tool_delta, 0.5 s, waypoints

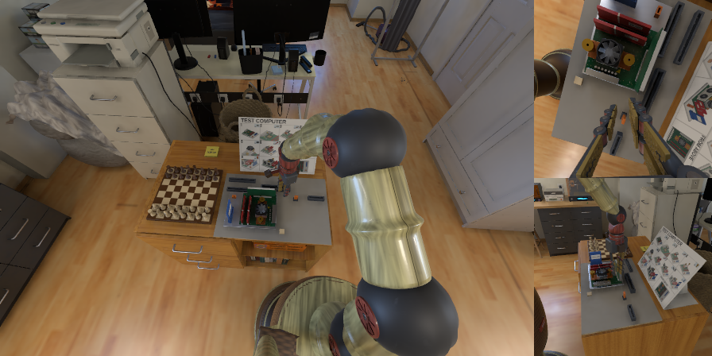R 80 820 472, -1 100 0, -31 0 95, 24. Camera 965, 0 84 55, 100 0 0

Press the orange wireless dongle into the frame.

R428498557500498542500
